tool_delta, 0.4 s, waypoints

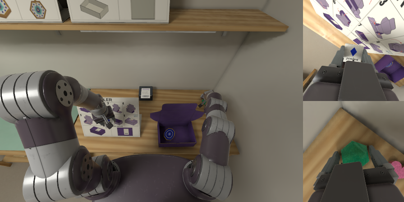R 494 806 633, 39 81 43, 74 0 -67, 94. L -249 609 324, -3 99 13, 89 -3 45, 53. Base. Head 0 52. Camera 824, 0 79 61, 100 0 0

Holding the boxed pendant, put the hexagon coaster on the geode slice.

R497500504500500500460 L501500500500500500491 B500500500
